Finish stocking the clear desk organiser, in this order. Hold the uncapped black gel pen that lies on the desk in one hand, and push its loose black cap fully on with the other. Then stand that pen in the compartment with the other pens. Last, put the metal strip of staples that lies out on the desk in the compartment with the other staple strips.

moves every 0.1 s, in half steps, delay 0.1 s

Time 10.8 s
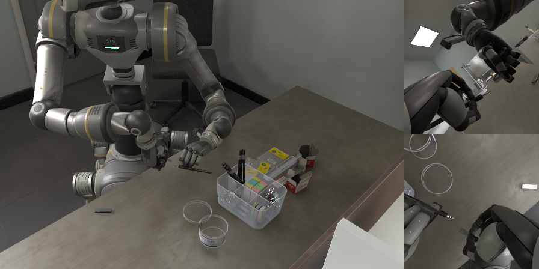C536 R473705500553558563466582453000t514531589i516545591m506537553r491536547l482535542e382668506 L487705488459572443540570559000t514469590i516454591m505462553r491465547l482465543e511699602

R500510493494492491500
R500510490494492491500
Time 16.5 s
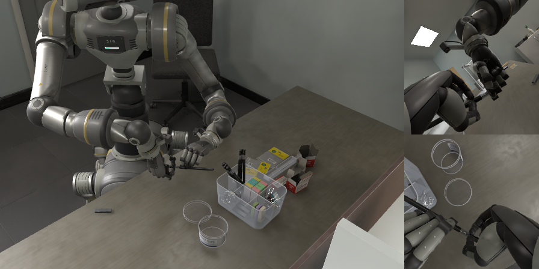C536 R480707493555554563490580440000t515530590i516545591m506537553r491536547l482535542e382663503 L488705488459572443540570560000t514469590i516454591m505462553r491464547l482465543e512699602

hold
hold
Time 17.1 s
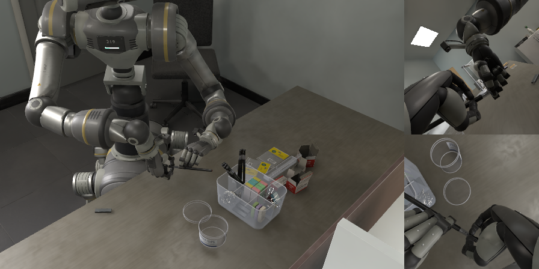C536 R479708494555554563490580440000t515530590i516545591m506537553r491536547l482535542e380664503 L487705488459572443540570560000t515469590i516454591m505462553r491464547l482465543e511699602

R497502500
R499502502
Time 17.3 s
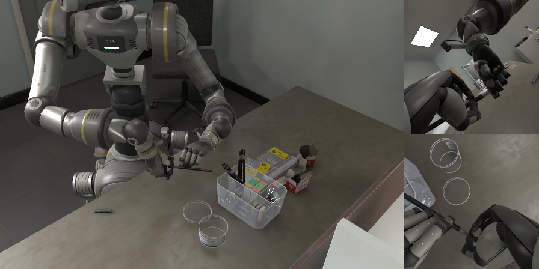C536 R479708494555554563490580440000t516530590i516545591m506537553r491536547l482535542e380664503 L487705488459572443540570560000t515469590i516454591m505462553r491464547l482465543e511699602

hold
Rt501507497i502493496
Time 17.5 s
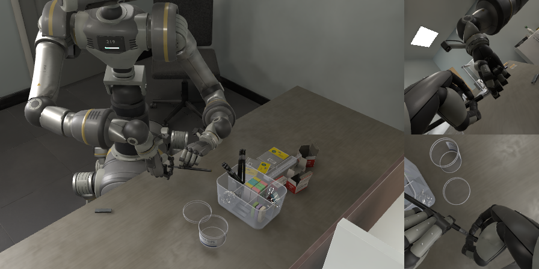C536 R479708494555554563490580440000t516530590i516545591m506537553r491536547l482535542e380664503 L487705488459572443540570560000t515469590i516454591m505462553r491464547l482465543e511699602

Rt500502499i500497499
Rt500499500i499500500
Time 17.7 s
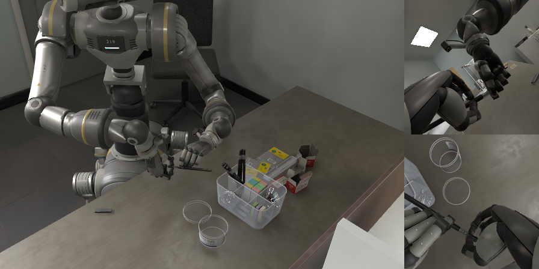C536 R478708494555554563490580440000t516530590i518545591m506537553r491536547l482535542e380664503 L487705488459572443540570559000t515469590i516454591m505462553r491464547l482465543e511699602

Ri498501500
Rt500499500
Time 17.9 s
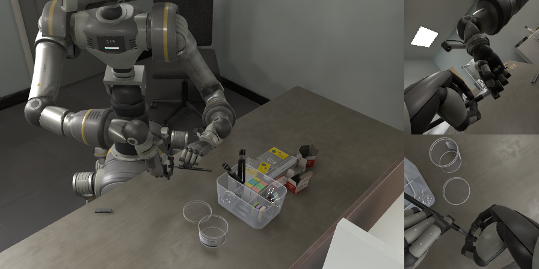C536 R478708494555554563490580440000t516529590i516546591m506537553r491536547l482535542e380664503 L487705488459572443540570559000t515469590i516454591m505462553r491464547l482465543e511699602

Ri500501500
Rt499497500i499503500
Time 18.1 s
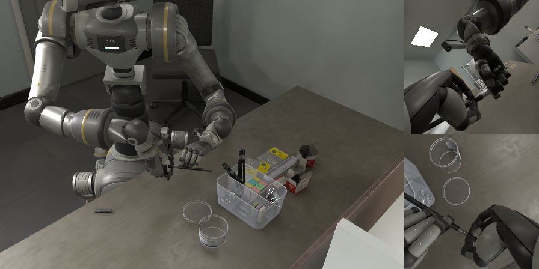C536 R478708494555554563490580440001t516528590i516546591m506537553r491536547l482535542e380664503 L487705488459572443540570559000t515469590i516454591m505462553r491464547l482465543e512699602

Rt499493500i499509499m500499503r500499502l500499502
Ri499508500m500500505r500499503
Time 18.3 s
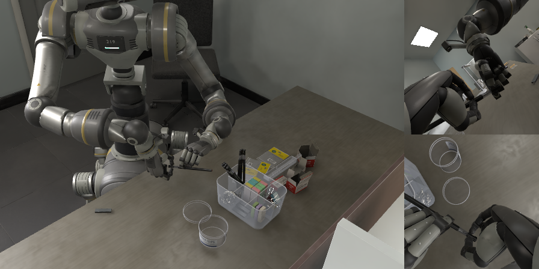C536 R478708494555554563490580440004t516527590i516548591m506537553r491536547l482535542e380664503 L488705488459572443540570559000t515469590i516454591m505462553r491464547l482465543e512699602

Rt499497500m500500505r501497504l501498505
R498498499t499501501i499501501m500500505r500499505l500499502
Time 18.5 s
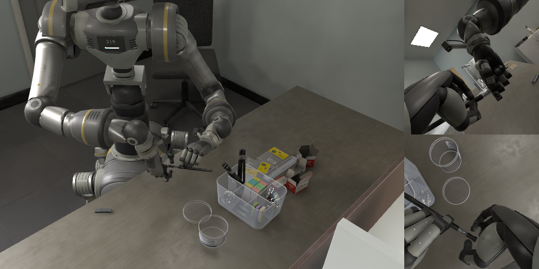C536 R478708494555554563490580440011t515522590i515555591m506537557r491535549l481534544e380664503 L488705488459572443540570559000t515469590i516454591m505462553r491464547l482465543e512699602

R488492493m500500504l501498503
R471486485t500501500m500500503r500501503l501499502
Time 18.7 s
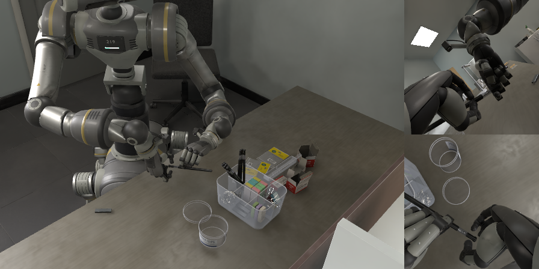C536 R478708494555554563490580440010t514523591i515555591m506537560r492533552l482533546e380664503 L488705488459572443540570559000t515469590i516454591m505462553r491464547l482465543e512699602

R441478482r500500502l501499502
R414474484r500500502 L502498501502500501500
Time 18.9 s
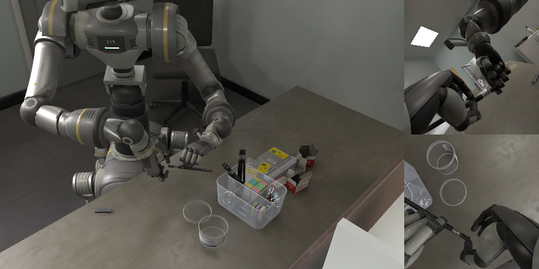C536 R474706492555554563490580440010t514524591i514555592m506537561r492534554l482532548e377663503 L488705488459572443540570559000t515469590i516454591m505462553r491464547l482465543e512699602

R395476493l500500501 L507492500502498507500
R386480504m500500501 L516484502503496515500
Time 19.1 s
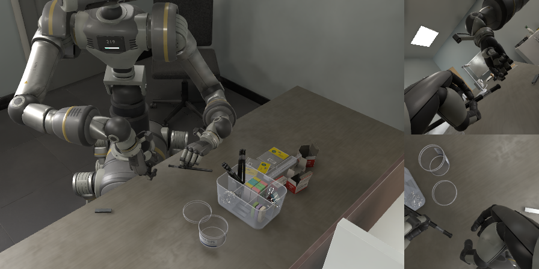C536 R464703490555554563490580440010t514524590i514555592m506537562r492534555l482532549e368662502 L488705488459572444539570560000t515469590i516454591m505462553r491464547l482465543e512699602

R383482508 L532472502505494529500
R383484511l500501501 L546458502508492542500
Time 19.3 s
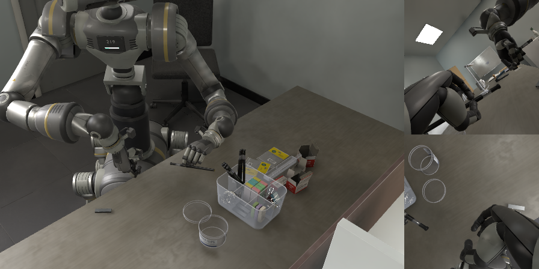C536 R451701491555554563490579440010t514524590i514555592m506537562r492534555l482532549e357661504 L490702488455569444533572562000t515469590i516454591m505462553r491464547l482465543e512699602

R384484510 L553452503509490547500
R384482510 L555450504510490550500
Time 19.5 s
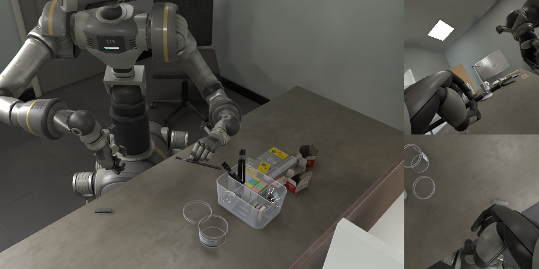C536 R439699492555554563490579440010t514524590i514555592m506537562r492534555l482533550e345659508 L495697488445563445518574565000t515469590i516454591m505462553r491464547l482465543e512699602

R383482508 L555450504511490551500
R383484508 L553448503510490550500
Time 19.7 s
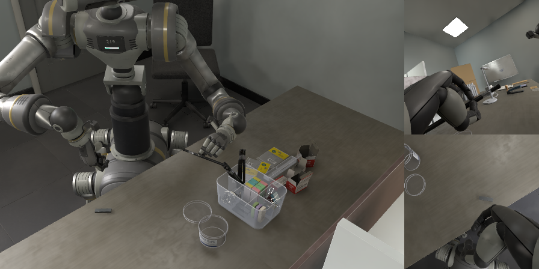C536 R426697493555554563490579440010t514524590i514555592m506537562r492534555l482533550e334658513 L501691489436554444502573568000t515469590i516454591m505462553r491464547l482465543e512699602

R387484509 L553448503510488550500
R396484508 L555450504510488553500
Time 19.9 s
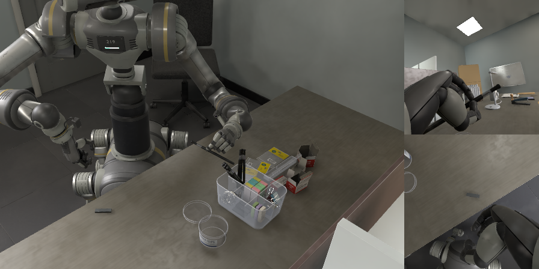C536 R413695494555554563490580440010t514524590i514555592m506537562r492534555l482533550e324655519 L506685489430543444486569571000t515469590i516454591m505462553r491464547l482465543e513698602

R422488506 L555452504510488553500
R452494504 L553454503510488550500
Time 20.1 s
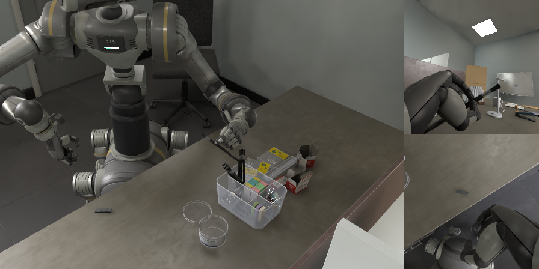C536 R403694495555554563490579440010t514524590i514555592m506537562r492534555l482533550e316652526 L512680489425531442470562572000t515469590i516454591m505462553r491464547l482465543e514698602

R479498501 L555462504510490550500e517486511
R493498500 L556470505510490550500
